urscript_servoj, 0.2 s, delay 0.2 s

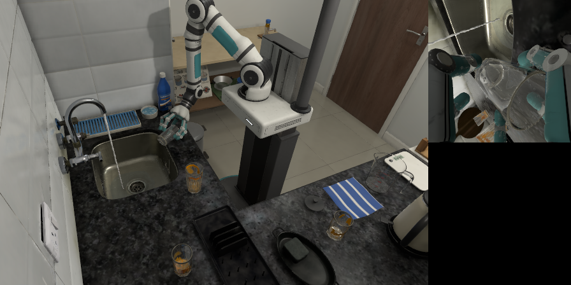R joints 58 47 134 -83 -54 -110, 411 -180 886, 73 35 -59, -58 77 -25, 84, tips 0 -50 146, 49 -17 146, 29 42 146, -28 40 146, -52 -17 146. Torso joints 763. Base. Camera 797 886 1804, -39 -64 -66, -87 49 5
servoj([1.0111, 0.8278, 2.3369, -1.4440, -0.9407, -1.9214])
rq_move(120)
set_thumb([0.000, -0.050, 0.146])
set_index([0.049, -0.017, 0.146])
set_middle([0.029, 0.042, 0.146])
set_ring([-0.028, 0.040, 0.146])
set_little([-0.052, -0.017, 0.146])
set_torso([0.763])
set_base([0.000, 0.000, 0.0000])

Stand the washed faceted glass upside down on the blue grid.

servoj([1.0109, 0.8112, 2.3442, -1.4505, -0.9395, -1.9098])
rq_move(79)
set_thumb([0.000, -0.062, 0.146])
set_index([0.063, -0.020, 0.146])
set_middle([0.038, 0.053, 0.146])
set_ring([-0.036, 0.050, 0.146])
set_little([-0.062, -0.020, 0.146])
